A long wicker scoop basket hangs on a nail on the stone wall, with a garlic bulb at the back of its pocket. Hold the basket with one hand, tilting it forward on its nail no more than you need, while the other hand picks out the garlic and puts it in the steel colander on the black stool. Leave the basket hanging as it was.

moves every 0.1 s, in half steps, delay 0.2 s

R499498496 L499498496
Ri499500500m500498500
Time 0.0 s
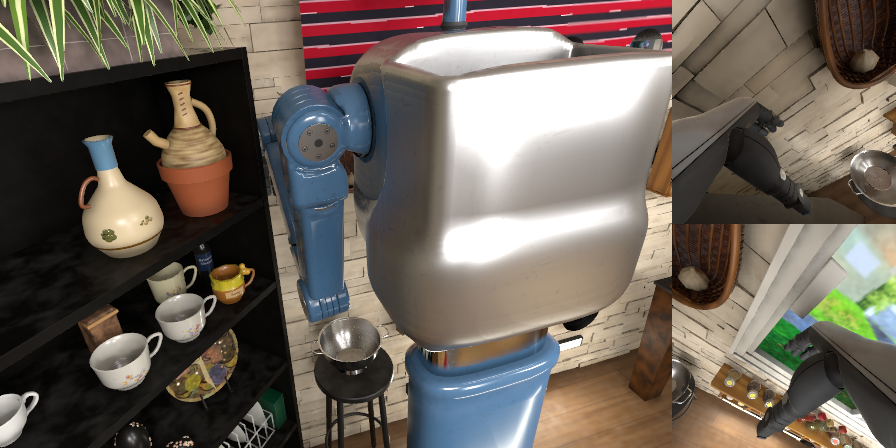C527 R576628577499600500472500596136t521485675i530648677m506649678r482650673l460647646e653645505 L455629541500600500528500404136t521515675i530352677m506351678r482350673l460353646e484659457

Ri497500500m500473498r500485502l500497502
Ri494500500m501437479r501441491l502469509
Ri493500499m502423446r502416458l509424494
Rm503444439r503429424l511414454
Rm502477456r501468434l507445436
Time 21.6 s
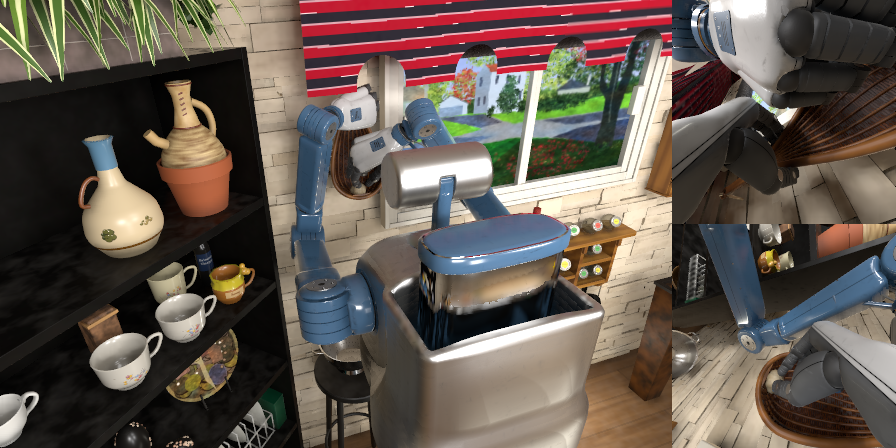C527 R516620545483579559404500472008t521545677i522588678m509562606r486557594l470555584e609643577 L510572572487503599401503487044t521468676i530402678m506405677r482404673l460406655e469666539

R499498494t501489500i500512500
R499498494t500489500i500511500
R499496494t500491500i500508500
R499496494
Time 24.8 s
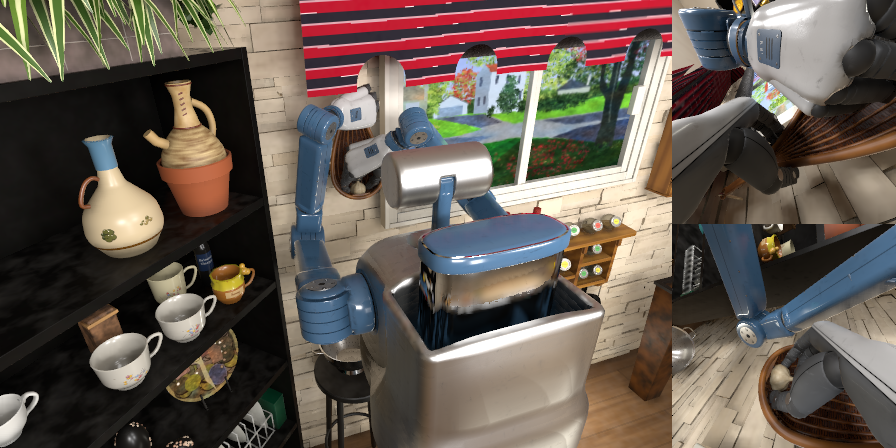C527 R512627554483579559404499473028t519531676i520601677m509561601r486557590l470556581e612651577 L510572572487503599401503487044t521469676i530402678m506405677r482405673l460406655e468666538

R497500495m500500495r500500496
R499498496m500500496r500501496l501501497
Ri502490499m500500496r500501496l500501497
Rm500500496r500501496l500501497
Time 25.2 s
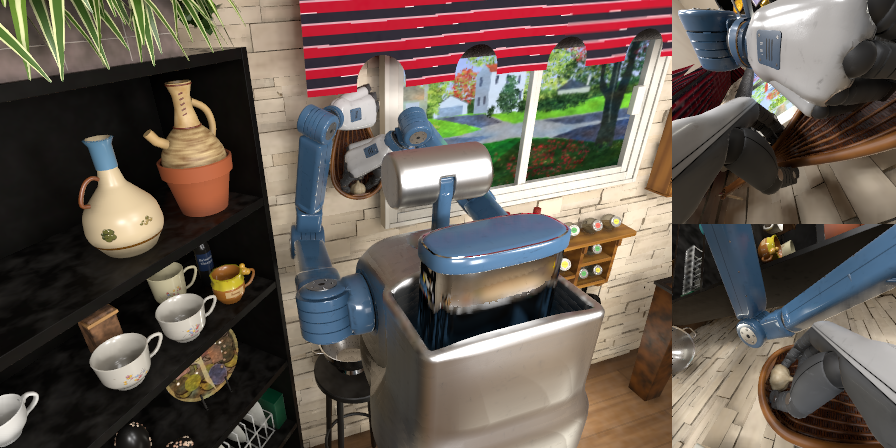C527 R512627554483579558404500473028t520532676i521601677m509561595r486557585l470557577e612651577 L510572572487503599401503487044t521469676i530402678m506405677r482405673l460406655e468666539

R499500496
Rm500501497r499501497l500501497
R499496494t502509499i502491499
R499490494i502492499m500502498r499502498
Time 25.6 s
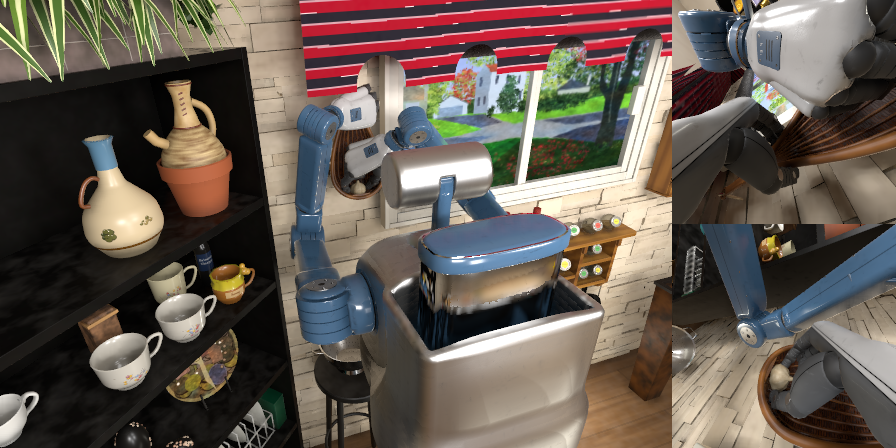C527 R512627554483579558404500472028t520532676i521601678m509562591r486558581l470559574e612651577 L510572572487503599401503487044t521469676i530402678m506405677r482405673l460406655e468666538

R500484492t501508499i501492499m500502498l500501499
R501476488t501508499r500502499
R505474481i501493499r500502499
R508474473i501493499
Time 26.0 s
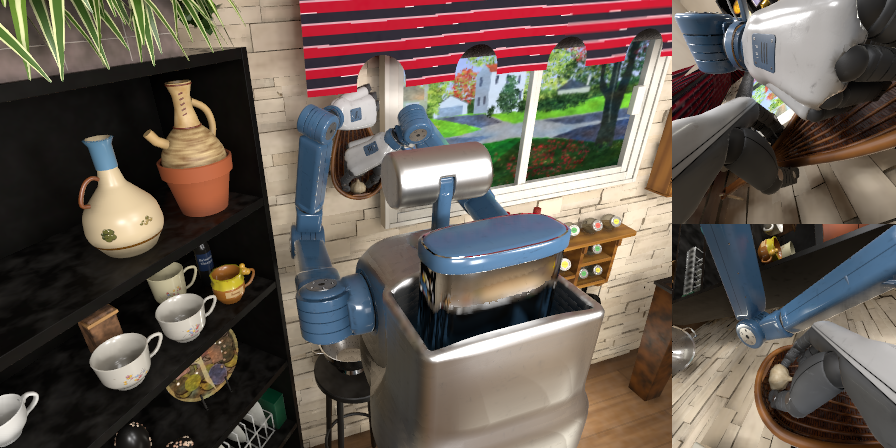C527 R512623552483579558404500472030t521531677i521601678m509564589r486560580l469560572e611648577 L510572572487503599401503487044t521469676i530402678m506405677r482405673l460406655e469666539

R513478464
R518486459
R521492462t501507499
R522498468
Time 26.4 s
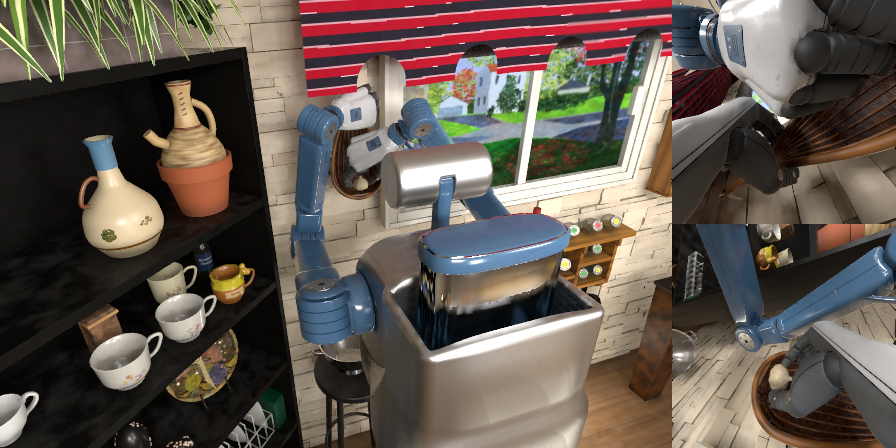C527 R514620546483579559404500472030t521531677i522601678m509564589r486561580l469560572e610643577 L510572572487503599401503487044t521469676i530402678m506405677r482405673l460406655e469666539

R518500477
R512500484
R506500491
hold
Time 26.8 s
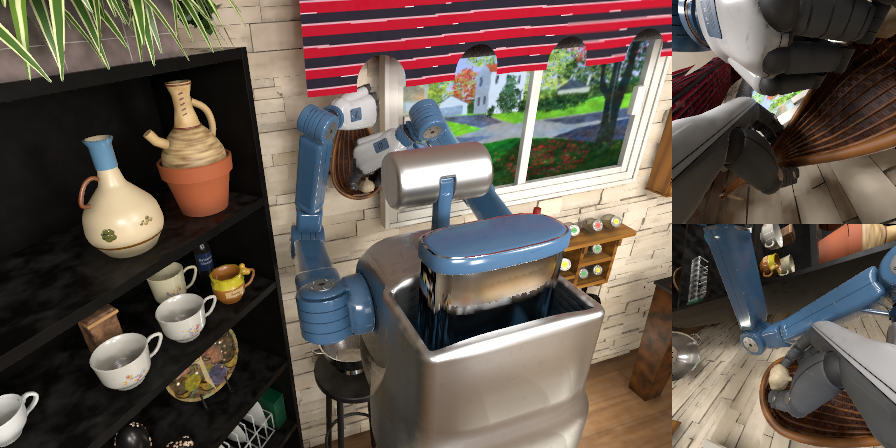C527 R518620541483579559404500472030t522531677i522601678m509564589r486561580l469560572e611641577 L510572572487503599401503487044t521469676i530402678m506405677r482405673l460406655e469666539

hold
hold
R501504494 Lt501493499i500506499m500501500r500501500
R503512488i500494499m500500501 L503498497504502501500t501494499i500505499
R506528485498500500500t500506499l501499501 L502500500505502503500
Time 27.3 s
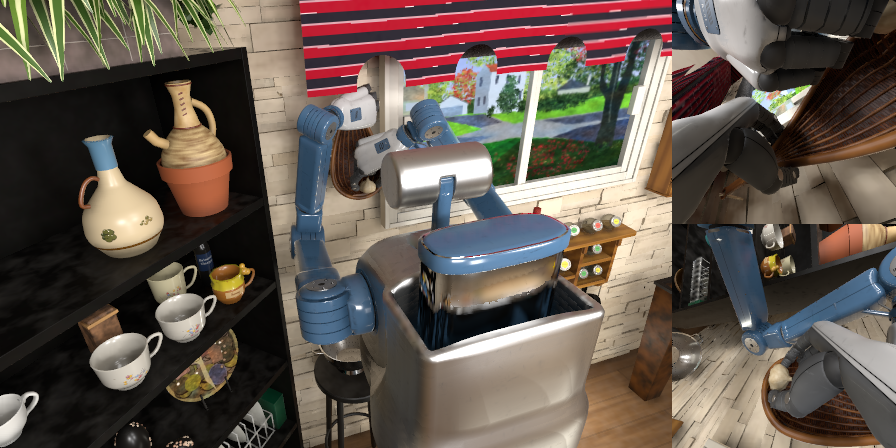C527 R519620541483579559404500472030t522531677i522601678m509564589r486561580l469560572e611641577 L510572572487503599401503487044t521469676i530402678m506405677r482405673l460406655e469666539

R507542481494500499500r500500501 L499502504505500503500r500501500
R506558485492500498500i501495499m500500501 L496502507508500502500t500495499
R504574493492500498500 L496504509510500502500i500504500
R499590506493500496500 L495504511510500502500r500502499
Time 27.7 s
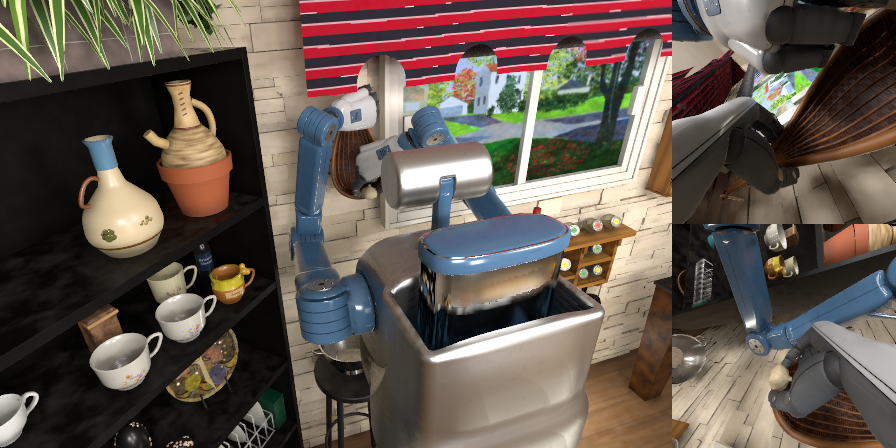C527 R520630538484581556404500472030t522531677i521601678m509564590r486561580l469559573e613648577 L510572573488499599401503488044t521469676i530402678m506406677r482405673l460406655e468669538

R493600519491500496500 L497504514509500504500
R490606524488500497500m500499501 L495504513509500504500
R487608528488500497500 L495504511510500502500
R484608525490500498500 L496504509510500502500r500501500
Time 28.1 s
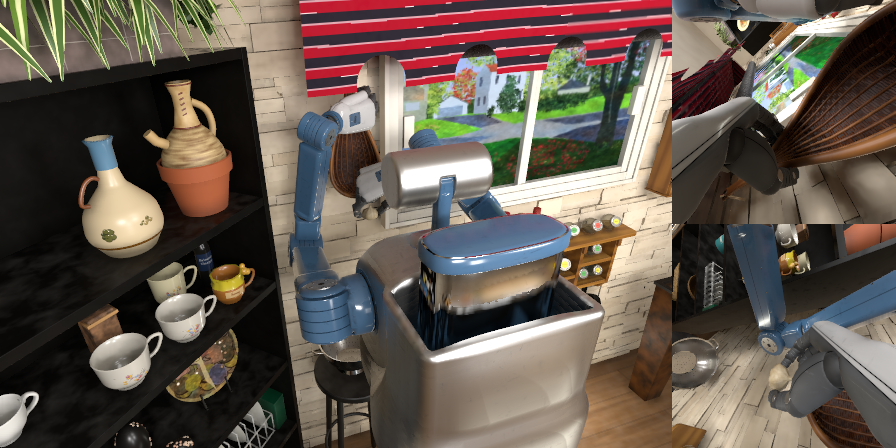C527 R519651542486585550404500473030t522531677i522602678m509564590r486561581l469559573e620666575 L509573577487493599401501488044t520470676i530402678m506406677r482406672l460406655e466674536

R483608521490500498500 L495504511509500504500
R480608516490500498500 L493504511507500504500
R479610511492500498500 L494504509508500502500
R480610506492500498500 L497504505506500501500
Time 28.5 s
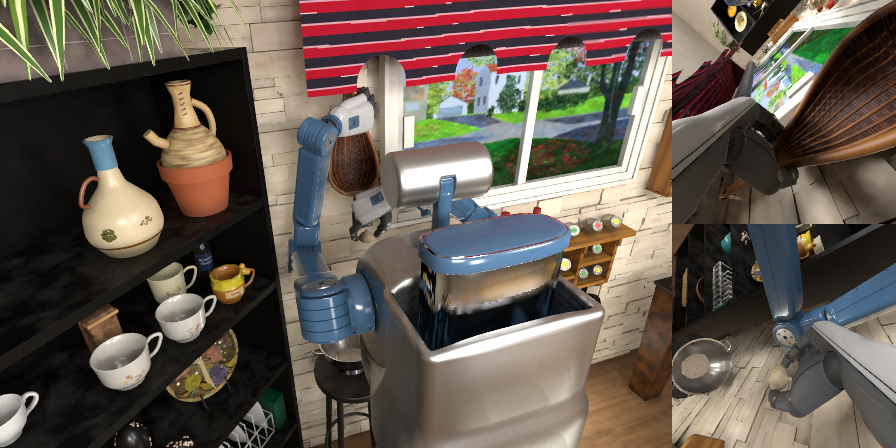C527 R516675546488589543404501473030t521531677i522602678m509563591r486561581l469559573e627685569 L508573579488487598401500488044t519470676i530402678m506406677r482406673l460406655e464679535

R481610502 L497504503504500501500
R482612498498498501500
R481612493 L498502500502500500500
R481612492
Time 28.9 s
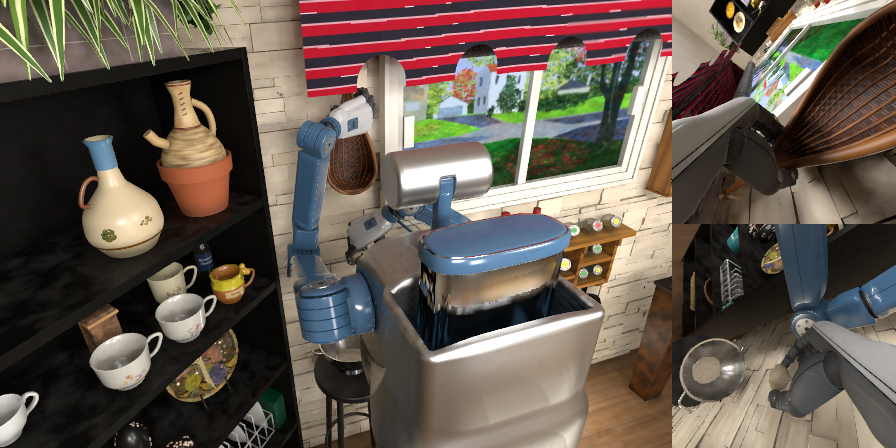C527 R512696547490591540404501473030t521531677i522602678m509563591r486561581l469559573e633701561 L508573581488484598401500488044t518470676i530402678m506406677r482406673l460406655e464681534

R481612492
R481612492
R481612492
R482612490
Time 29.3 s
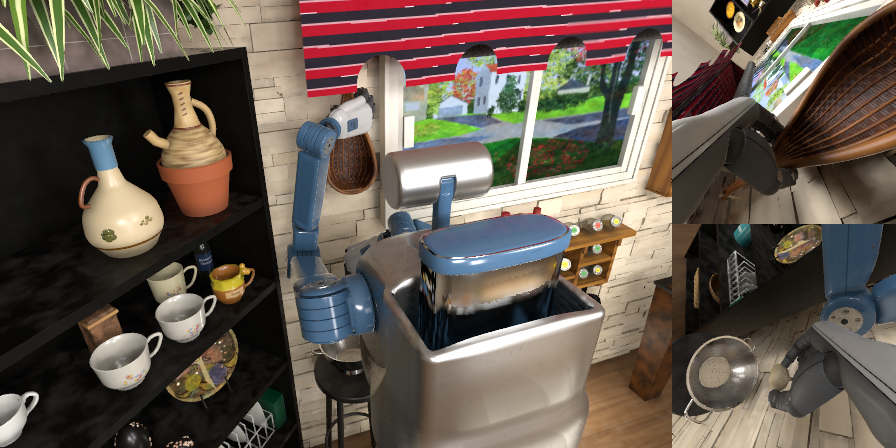C527 R508723546489591539404501472030t521531677i522602678m509563591r486561581l469559573e638714551 L508573581488484598401500488044t518470676i530402678m506406677r482406673l460406655e464681534

R480610489
R480602489
R482590490
R483574492
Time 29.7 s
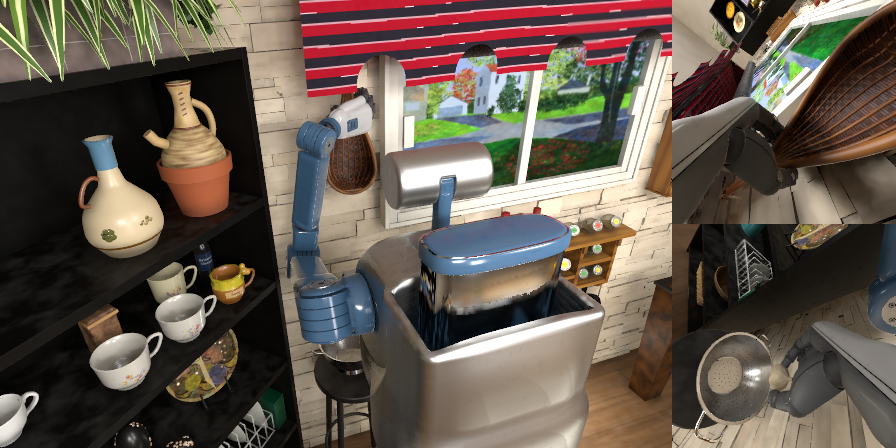C527 R504744544489591539404501472030t521531677i522602678m509563591r486561581l469559573e641724541 L508573581488484598401500488044t519470676i530402678m506406677r482406673l460406655e464681534

R487558495
R490542498
R495526497
R497514497
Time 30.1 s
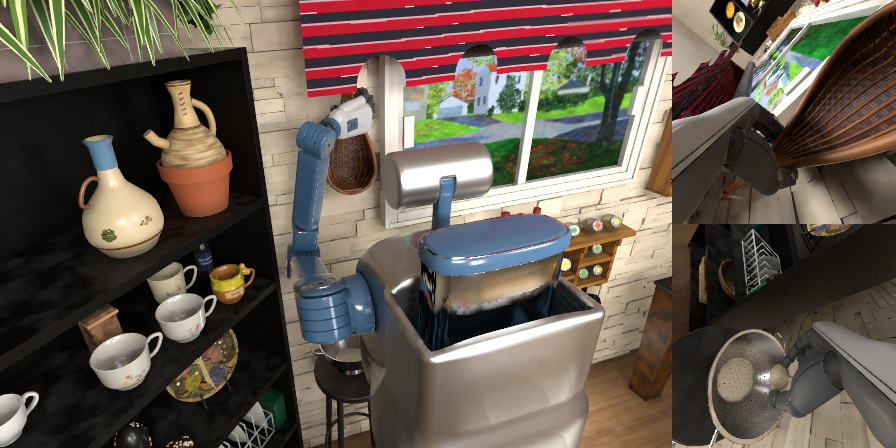C527 R501760543489591539404500472030t521531677i522602678m509563591r486561581l469559573e641730536 L508573581488484598401500488044t518470676i530402678m506406677r482406673l460406655e464681534

hold
hold
Lt503495500
R500510498 Lt501498500i500502500
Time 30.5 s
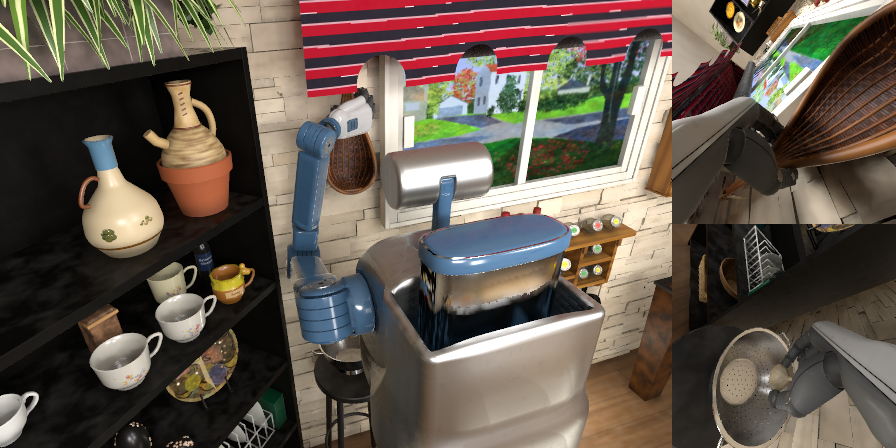C527 R500762543489591539404500472030t521531677i522602678m509563591r486561581l469559573e641730535 L508573581488484598401500488044t518470676i530402678m506406677r482406673l460406655e464682534

R499528498 L501502496t500500499i500499500r500499500
R499552496 L503502497t500500499m500499500l500499500
R499570496 Lt501500500i500499500
R499578494 L503498497t501501501i500499500m500498500r500498500l500498500
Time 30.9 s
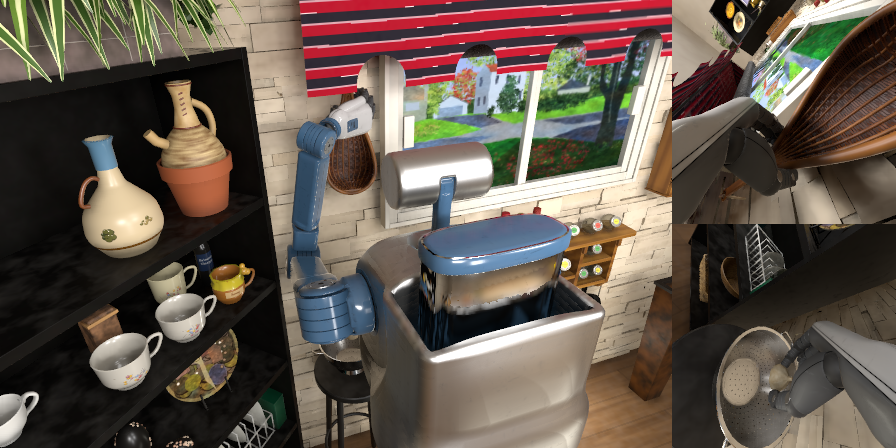C527 R500771543489591539404500472030t521531677i522602678m509563591r486561581l469559573e642732532 L508573581488484598401500488047t518471675i530400678m506406677r482405673l460405655e464682534

R499578494 Lt501501501i500499500m500497500r500498500l500497500
R501568496 L503498497t501505500i500494500m500493500r500494500l500494500
R501554496 Lt502509500i500489499m500487500r500488500l500488500
R501538496 Lt502511500i500488500m500485501r500485500l500482500
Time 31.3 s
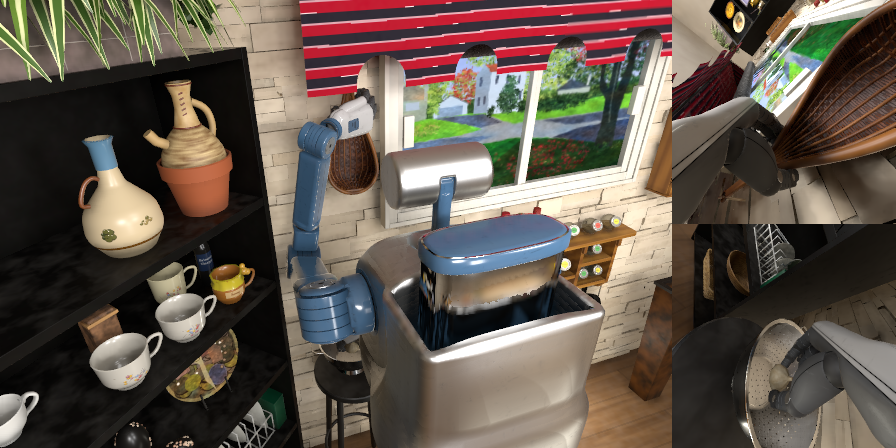C527 R500785542489591539404500472030t521531677i522602678m509563591r486561581l469559573e644736527 L508573581488484598401500488052t519473676i530398678m506402677r482403673l460402655e464682534

R501526496 L501498496t502510501i500489500m500486501r500484500l501486500
R500514498 Lt501510500i500491500m500488500r500486500l501486500
Lt501510500i500490500m500489500r500488500l501488500
Lt500511500i500490500m500489500r500489500l500487499
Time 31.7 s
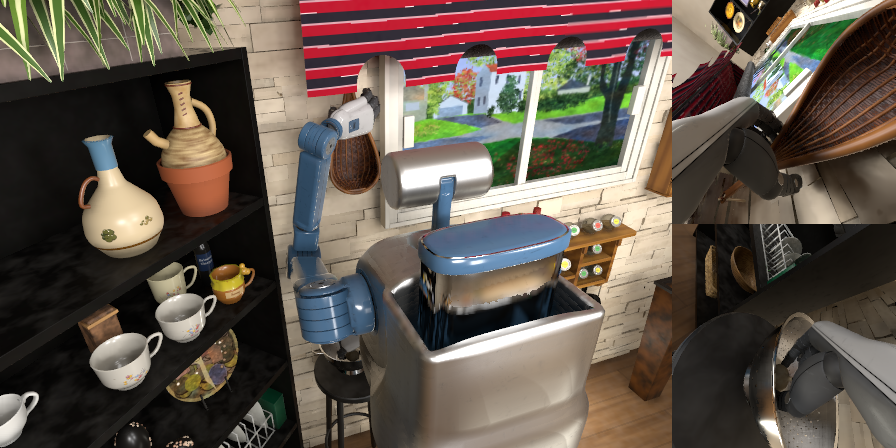C527 R500791542489591539404500472030t521531677i522602678m509563591r486561581l469559573e644738524 L509574581488483598401500488081t521486677i530383678m506384678r482383673l461383655e464682534

Lt500511500i500489500m500489500r500489500l500490497
Lm500492500r500492500l500493498
L501498496t500503500
Rt500505499i500496499l500500501 Lt500499500
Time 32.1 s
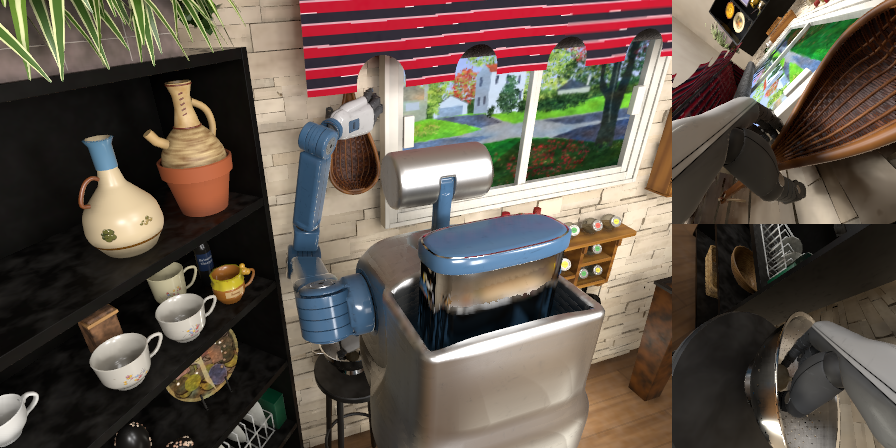C527 R500791542489591539404500472030t521531677i522602678m509563591r486561581l469559573e644738524 L509574581488483598401500488107t521499677i530370678m506371678r482370673l462370654e464682534

R500500498t500502500i500498500 Lt500502500i500496500m500496500r500496500l500496498
Rt500499500i500501500l501500500 Lt501506500i500492500m500493500r500493500l500494498
Rl500500499 L502498492m500493500r500493500
Rt500499500i500501500 L502498490l500498499
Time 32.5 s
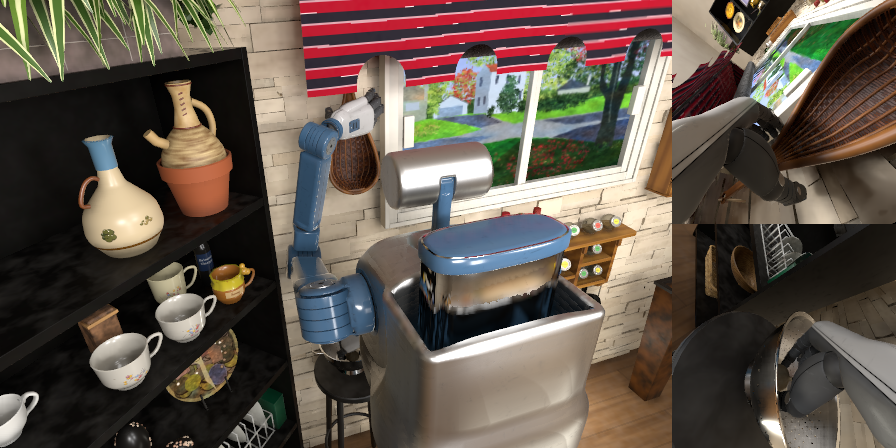C527 R500792542489591539404500472031t521530677i521603678m509563591r486561581l469559574e644738524 L509574581488483598401500488118t521504677i530364678m506364678r482363673l461362651e464682534

R500494498t500499500i500501500m500500501l500500501 L504496484t500501500l500499500
R500490498t500495500i500505500m500499505r500499502l501499502 L505496481
R499484498t500492500i500508500m500499508r500500505l502496504 L506498473
R499476496t500490500i500511500m500500509r500497508l501498504 L506498464
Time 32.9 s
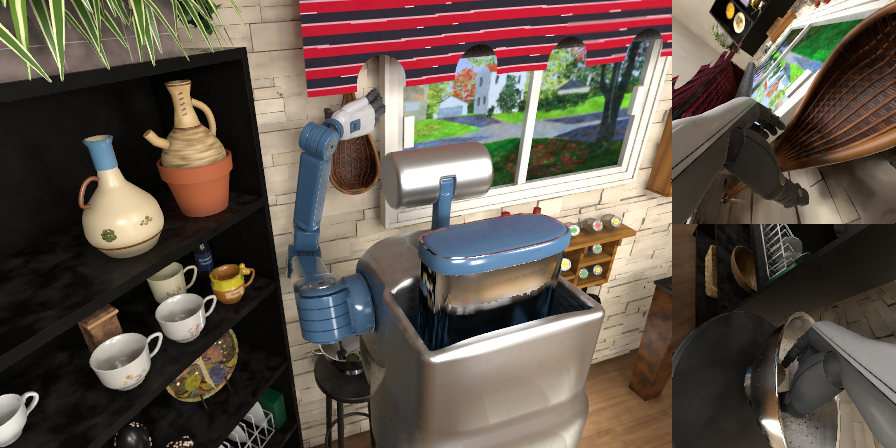C527 R500791542489591539404500472035t521527677i521606678m509562594r486560582l469558574e644737524 L510573578488483598401500488123t521506676i530362678m506362678r482361673l461361650e464681534

R502460492t500492500m500500508r500499506l500499503 L506498456
R506446491m500500506l500500503 L508498450
R509430490r500500503 L512498447
R511414488l501500502 L516498448
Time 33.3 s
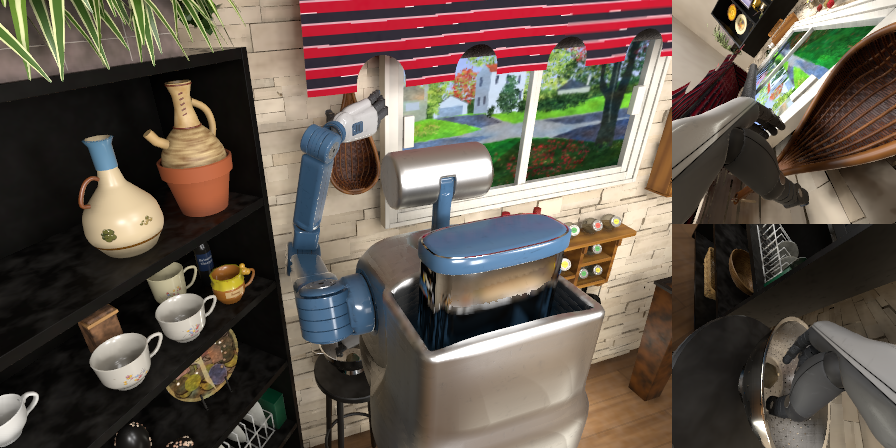C527 R501781541488591540404500472049t521518677i521615678m509562604r486559589l469556579e645736526 L511574569488483598401500488123t521506676i530362678m506362678r482361673l461361650e464679535

R513404489r500500503l501500502 L515496452
R515402489r500499502l500500502 L514496458
R515408489r500499502l500500503 L512498468
R512416491m500500501 L510498474
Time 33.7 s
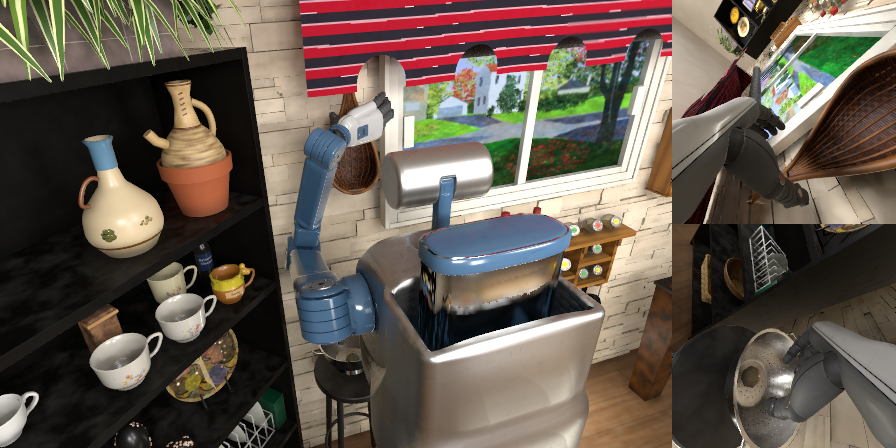C527 R504764539488591540404499472049t521518677i521615678m509562605r486558592l470556581e645732531 L514573561488483598401500488123t521506676i530362678m506362678r482361673l461361650e464674536

R510430492r500499501l501500502 L507496479
R510446492l501500502 L504494482
R507462496 L503494488
R503478495 L502494490
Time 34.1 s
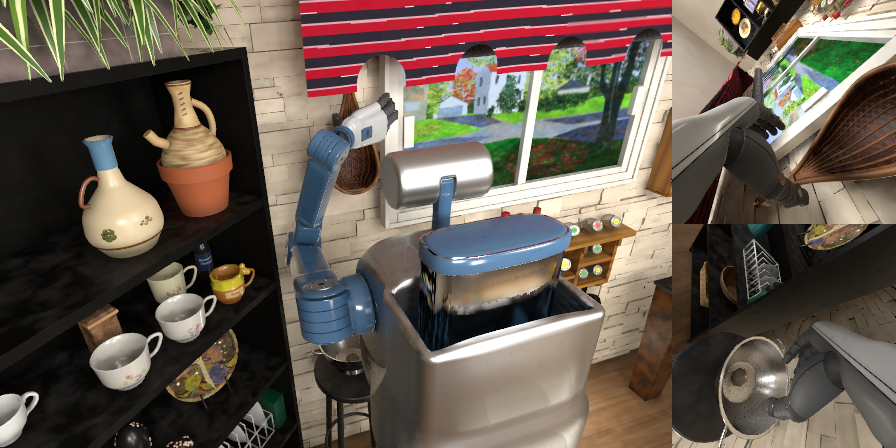C527 R507749537488591540404499472049t521518677i521615678m509562606r486557594l470556584e644728536 L516573557488483598401500488123t521506676i530362678m506362678r482361673l461361650e465671537

R501488496
hold
hold
hold
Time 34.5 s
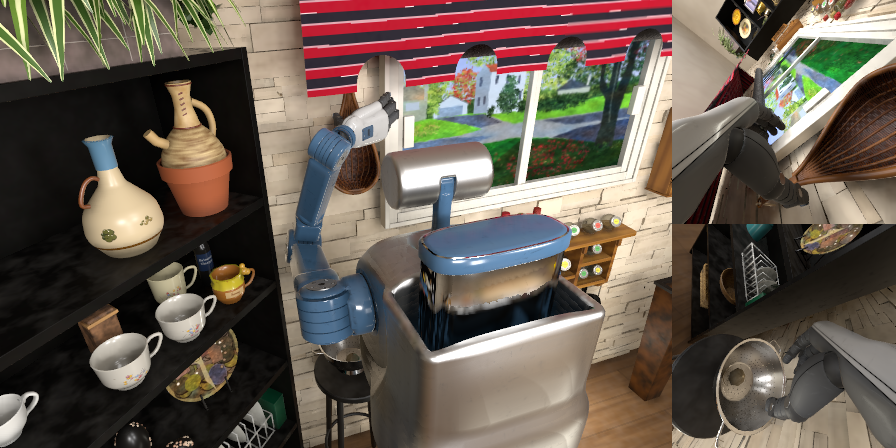C527 R507746537488591539404500472049t521518677i521615678m509562606r486557594l470556585e644727538 L516573556488483598401500488123t521506676i530362678m506362678r482361673l461361650e465670537

hold
hold
hold
hold
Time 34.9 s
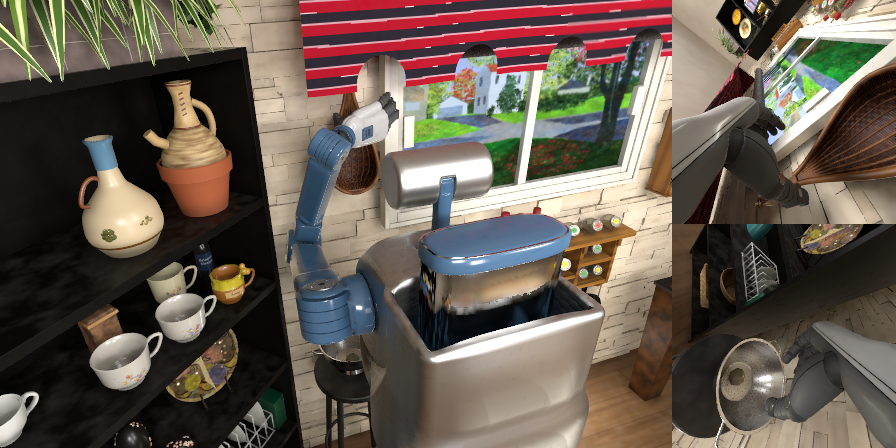C527 R507746537489591539404500472049t521518677i521615678m509562606r486557594l470556585e643727538 L516573556488483598401500488123t521506676i530362678m506362678r482361673l461361650e465670537

hold
hold
hold
hold
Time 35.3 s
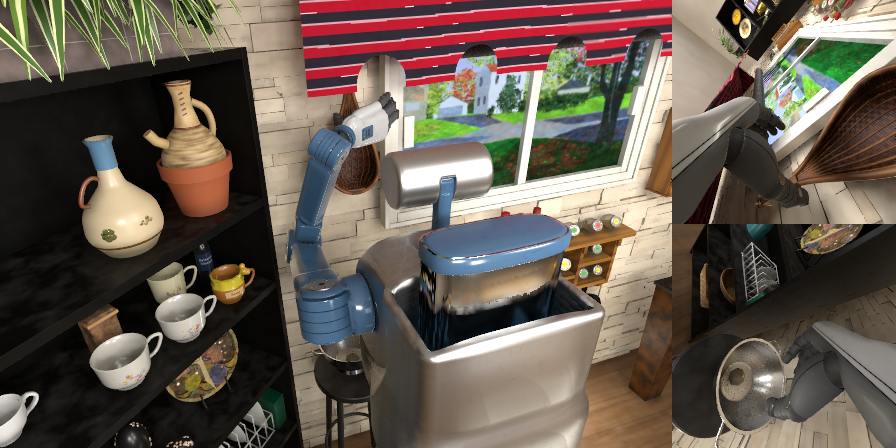C527 R507746537489591539404500472049t521518677i521615678m509562606r486557594l470556585e643727538 L516573556488483598401500488123t521506676i530362678m506362678r482361673l461361650e465670537

done
